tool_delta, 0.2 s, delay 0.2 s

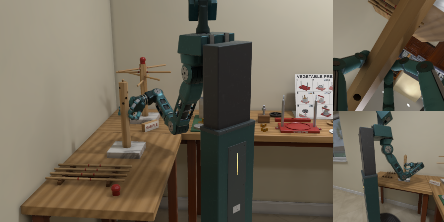R -211 566 2001, -33 22 -92, 94 5 -33, 29, tips 0 -45 153, 10 6 145, -9 5 143. Base. Camera 778, -1 27 96, 100 3 0

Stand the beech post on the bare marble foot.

R500500500500500500565t500491499i540523507m459524508 B500500500
